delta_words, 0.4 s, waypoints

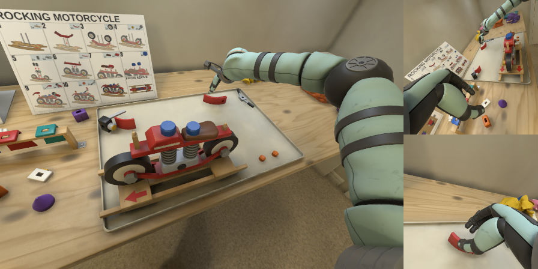R 92 374 602, -33 94 8, 26 0 97, 23, tips 13 21 104, 18 57 105, 3 57 105. L -419 165 100, 32 94 -12, -36 0 -93, 15, tips 13 -20 104, 13 -58 106, 5 -37 62. Base. Head -25 31. Camera 450, 10 73 68, 99 -13 0

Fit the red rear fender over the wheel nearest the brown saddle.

R right 1 down 43 away 2 tipaway 0 close 1t500500500i500499500 L right 0 close 1t501499500i500500500m500500500 B500500500
